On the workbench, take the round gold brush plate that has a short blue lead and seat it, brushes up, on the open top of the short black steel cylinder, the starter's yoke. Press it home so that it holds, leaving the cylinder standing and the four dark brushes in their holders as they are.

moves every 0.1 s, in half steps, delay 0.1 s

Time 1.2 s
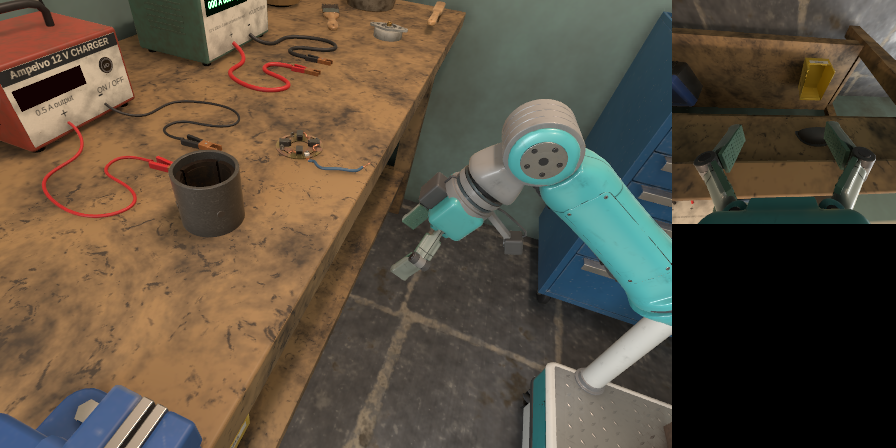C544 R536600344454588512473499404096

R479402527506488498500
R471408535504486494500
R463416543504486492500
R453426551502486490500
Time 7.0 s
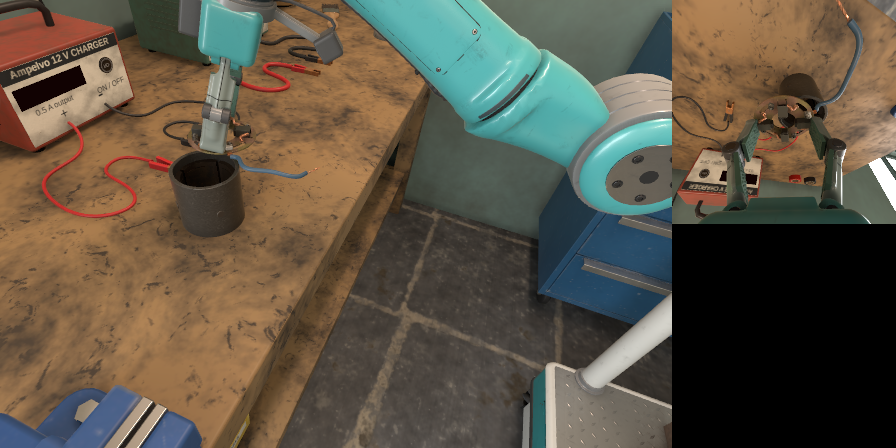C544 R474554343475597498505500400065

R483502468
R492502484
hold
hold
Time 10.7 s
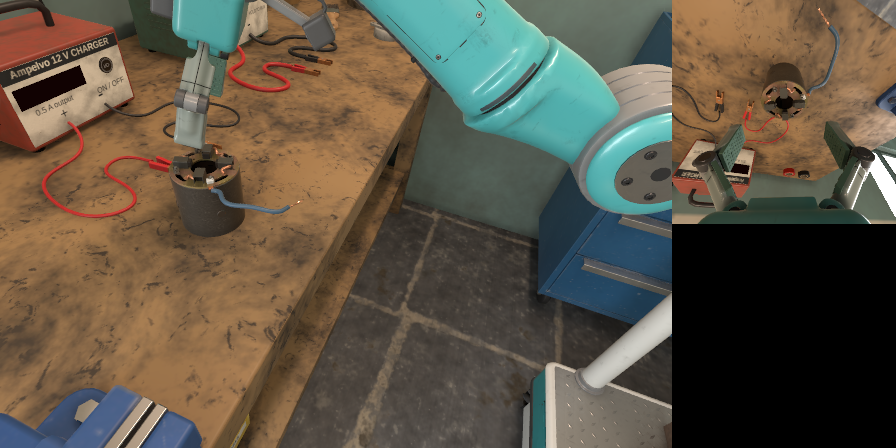C544 R473547338474597499506500400096

R506468500
R504488500
hold
hold
hold
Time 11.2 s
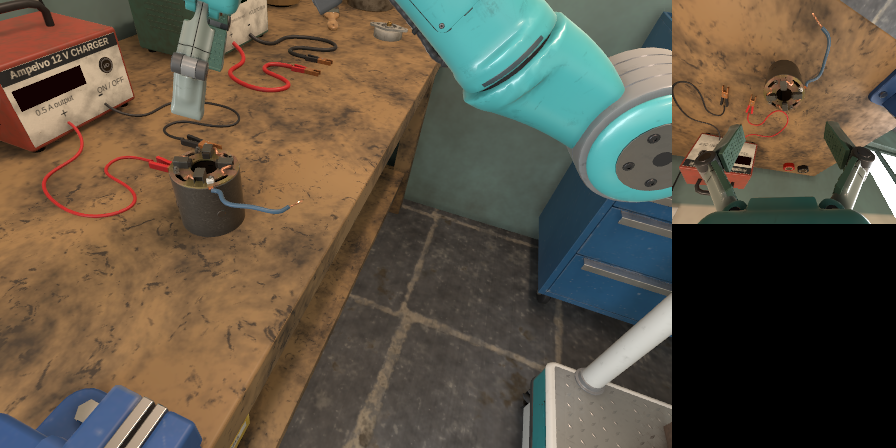C544 R473541337474597499506500400096

hold
R502496498
hold
hold
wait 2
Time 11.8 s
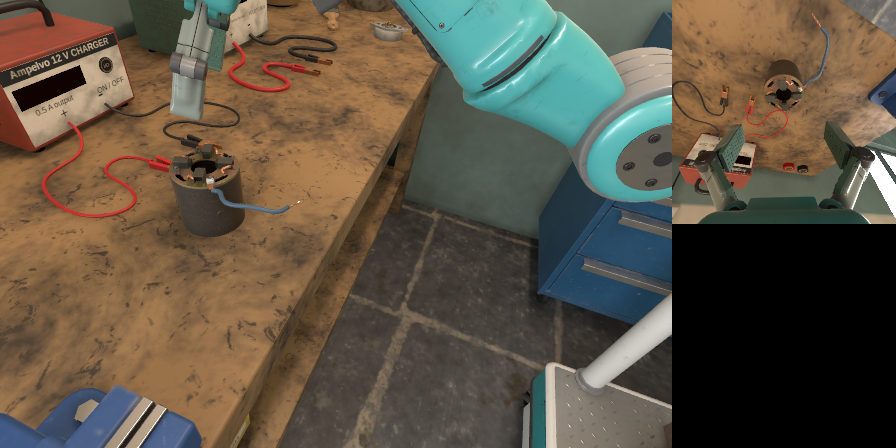C544 R473541337474597499506500400096

hold
hold
hold
hold
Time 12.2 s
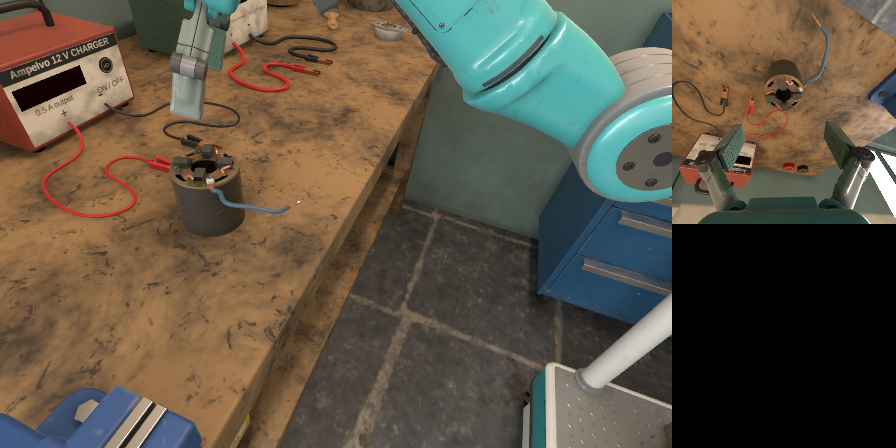C544 R473541337474597499506500400096

hold
hold
hold
hold
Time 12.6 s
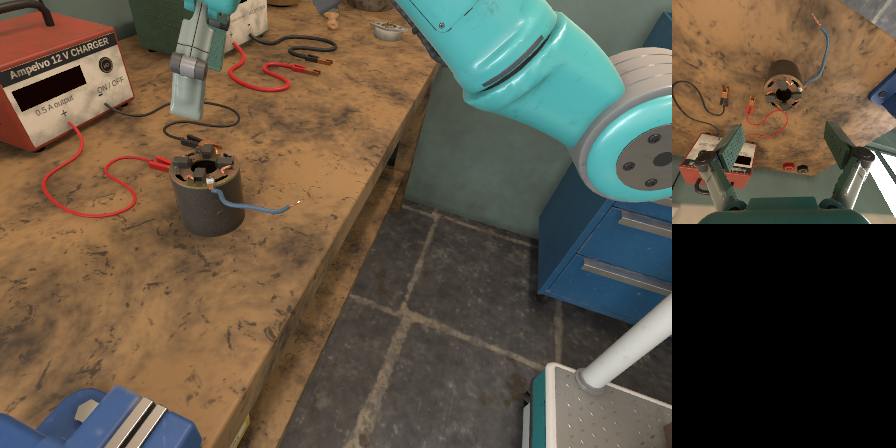C544 R473541337474597499506500400096

done
